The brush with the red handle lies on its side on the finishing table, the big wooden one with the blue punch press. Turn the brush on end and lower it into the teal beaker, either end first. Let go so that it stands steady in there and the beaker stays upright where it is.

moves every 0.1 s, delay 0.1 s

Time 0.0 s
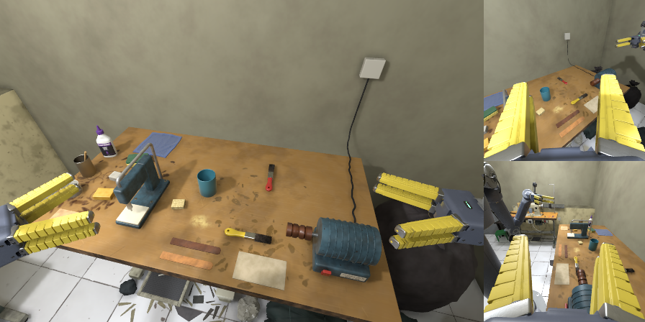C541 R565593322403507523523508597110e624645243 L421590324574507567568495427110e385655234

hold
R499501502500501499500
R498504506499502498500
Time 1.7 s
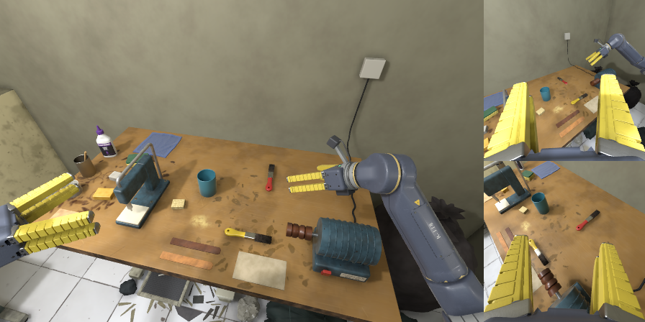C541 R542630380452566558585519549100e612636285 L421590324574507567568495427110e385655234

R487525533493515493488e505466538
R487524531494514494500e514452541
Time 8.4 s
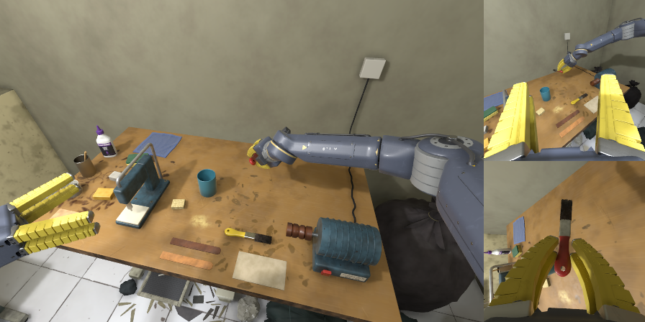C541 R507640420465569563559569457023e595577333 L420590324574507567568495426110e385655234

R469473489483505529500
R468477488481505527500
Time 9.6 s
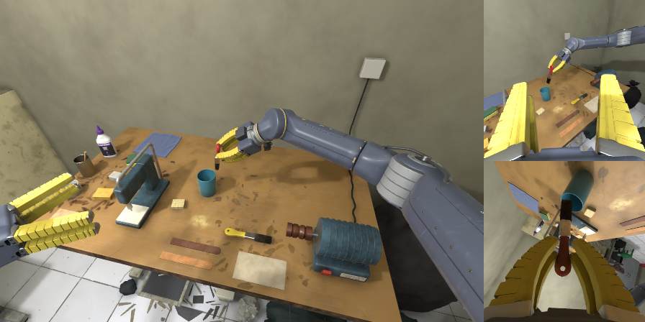C541 R478629408424561521503535406023e583589334 L421590324574507567568495427110e385655234

R500500500
hold
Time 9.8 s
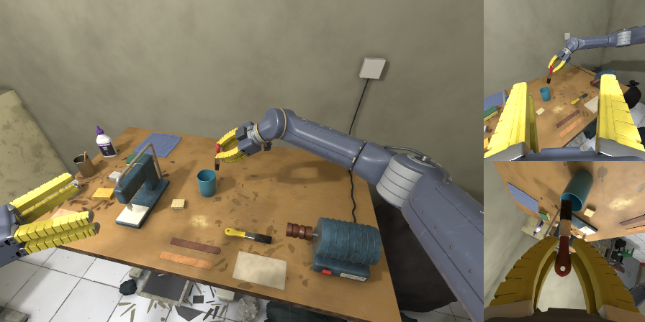C541 R478629408424562520503534406023e583589334 L421590324574507567568495427110e385655234

R499500499
R496501500
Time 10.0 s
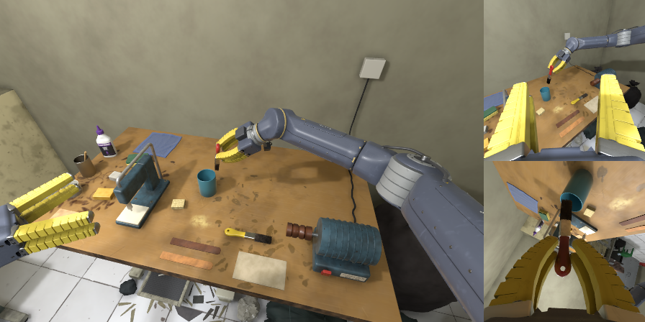C541 R478629408424562520503535406023e583588334 L420590324574507567568495427110e385655234

R491502499
R484505498
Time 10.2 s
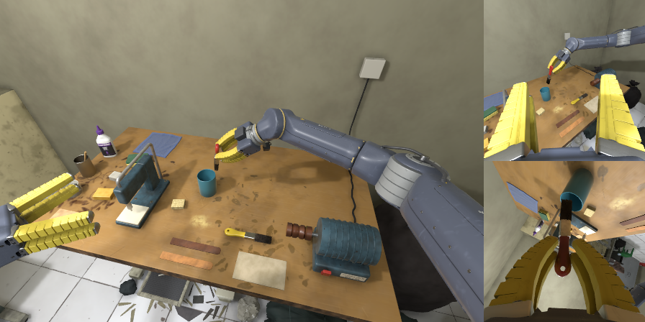C541 R476629408424562520503534406023e582589334 L421590324574507567568495427110e385655234

R479508498499500499500
R479514499
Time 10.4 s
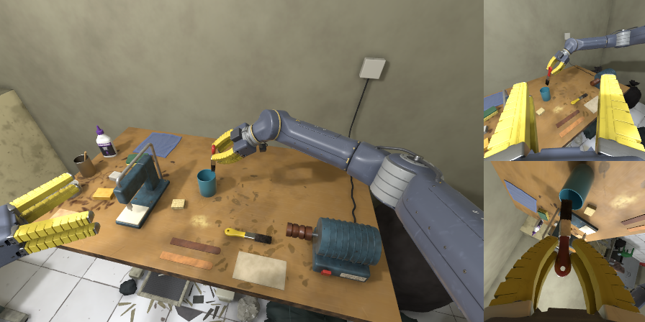C541 R472631407424562520503534406023e578589335 L421590324574507567568495427110e385655234

R483519499
R490525501
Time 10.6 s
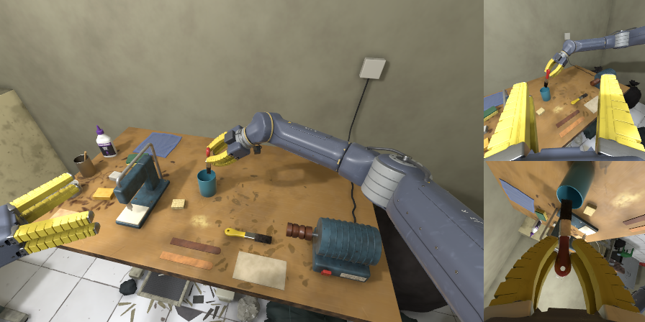C541 R468636407424563519504533406023e574591335 L421590324574507567568495427110e385655234

R494529503
R497531506
